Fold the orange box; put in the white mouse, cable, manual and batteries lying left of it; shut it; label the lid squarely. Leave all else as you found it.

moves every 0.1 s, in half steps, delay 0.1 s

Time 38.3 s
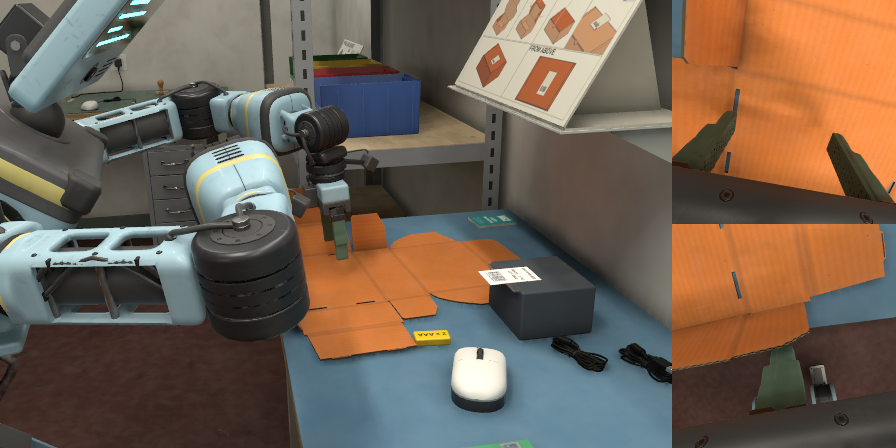C519 R472607473519597513520509402000e477560391 L496615534508600502521500402090e431556581

L500522500
hold
hold
hold
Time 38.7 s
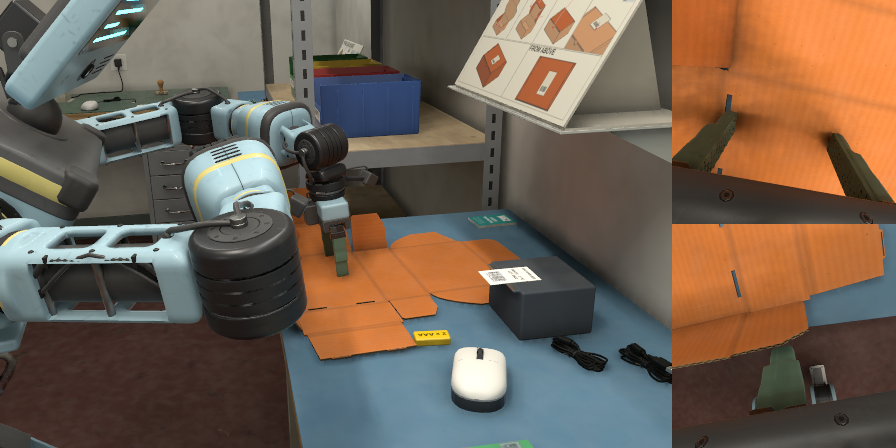C519 R471608473519597513521509402000e476559391 L496617534509600503521501402090e431556581

hold
hold
R503500500
hold
R503500500
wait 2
R509528506499500508500
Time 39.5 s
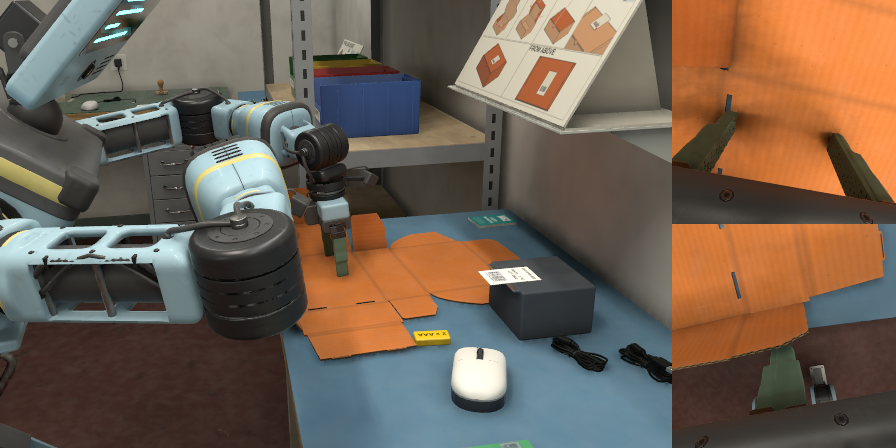C519 R472607473519597513520509402000e476559391 L496617534509600503521501402090e431556581

R519548508498498517500
R540528502
R558492496
R565474506
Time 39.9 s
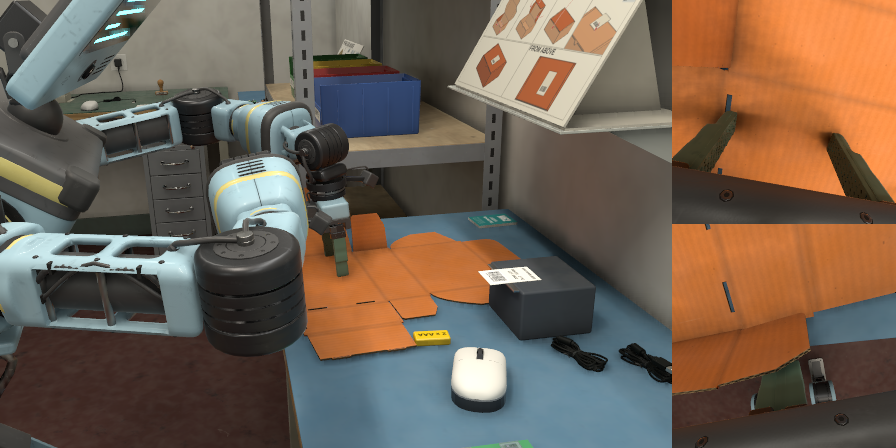C519 R479612473512599512521509403000e476563390 L496617534509600503521501402090e431556581

R563474523500500497500
R550476545
R533480560500500497500
R512488569502500496500
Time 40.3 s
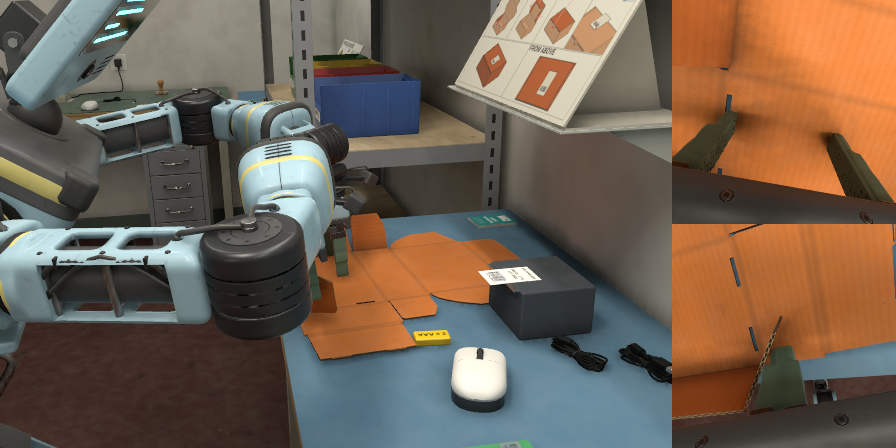C519 R490607481513598512521509403000e478561399 L496617534509600503521501402090e431556581

R495498569
R474506562500502497500
R465510547
R495504496500500497500e500494490
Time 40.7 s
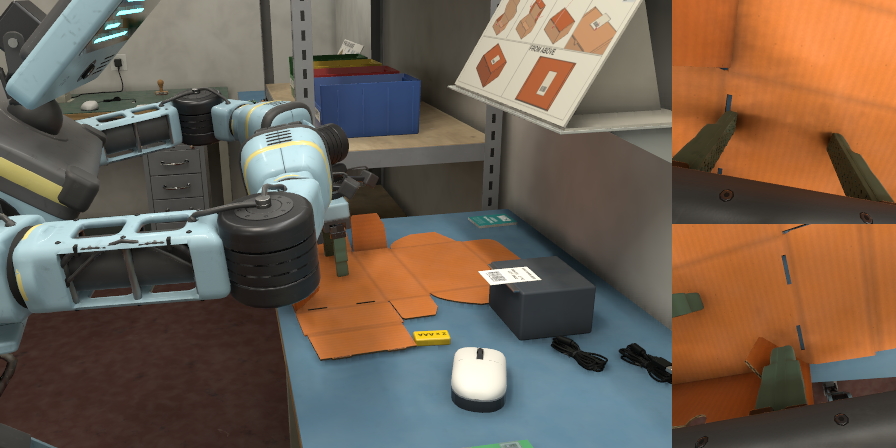C519 R485607494515598512520509402000e480560411 L496617534509600503521501402090e431556581

R533494445
R545494410496500501500
R543498404491500504500
R555498423489500506500
